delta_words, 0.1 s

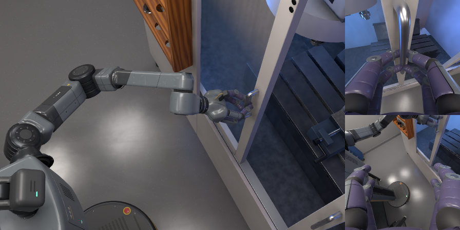R -34 1131 87, -19 60 77, 97 24 5, 151, tips 22 -87 176, 22 87 176, -22 87 176, -22 -87 176. L 188 1282 586, 84 51 16, 18 1 -98, 0, tips 23 8 176, 22 -5 175, -22 -9 174, -22 11 174. Camera 2626, -5 91 40, 100 6 0

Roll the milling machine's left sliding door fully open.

R left 2 up 1 away 1 tipaway 0 L left 27 up 1 away 55 ccw 2 tipright 1t499475485i500531479m500530482r500467481
